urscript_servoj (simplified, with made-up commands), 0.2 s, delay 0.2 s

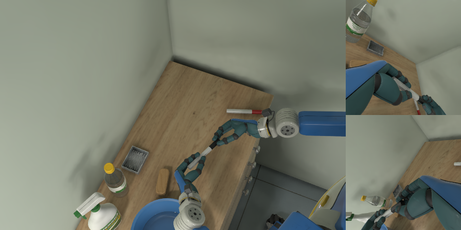R joints 3 31 -37 102 46 -18 90, 500 -15 973, 18 98 -9, 84 -20 -50, 5, tips 15 36 124, 24 56 126, 5 57 125. L joints -5 21 -17 99 74 -35 51, 504 71 971, 14 -99 -8, -86 -16 49, 5, tips 15 -35 124, 24 -54 126, 7 -56 125. Torso joints 787. Base. Camera 119 457 2247, 38 -30 -87, -71 -70 -7
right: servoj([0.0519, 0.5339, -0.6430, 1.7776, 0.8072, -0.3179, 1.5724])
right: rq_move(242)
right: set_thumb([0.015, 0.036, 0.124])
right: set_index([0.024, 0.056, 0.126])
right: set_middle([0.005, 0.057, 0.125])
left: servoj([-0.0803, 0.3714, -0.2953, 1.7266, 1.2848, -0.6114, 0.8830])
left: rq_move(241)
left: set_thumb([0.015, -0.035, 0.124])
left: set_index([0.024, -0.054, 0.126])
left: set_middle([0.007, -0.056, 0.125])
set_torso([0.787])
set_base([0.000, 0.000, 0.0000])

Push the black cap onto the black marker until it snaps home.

right: servoj([0.0497, 0.4993, -0.6371, 1.7711, 0.7783, -0.3345, 1.5738])
right: rq_move(255)
right: set_thumb([0.018, 0.058, 0.115])
right: set_index([0.021, 0.043, 0.121])
right: set_middle([0.005, 0.048, 0.121])
left: servoj([-0.0801, 0.3712, -0.2958, 1.7271, 1.2830, -0.6115, 0.8845])
left: rq_move(255)
left: set_thumb([0.019, -0.056, 0.116])
left: set_index([0.021, -0.041, 0.121])
left: set_middle([0.006, -0.048, 0.121])
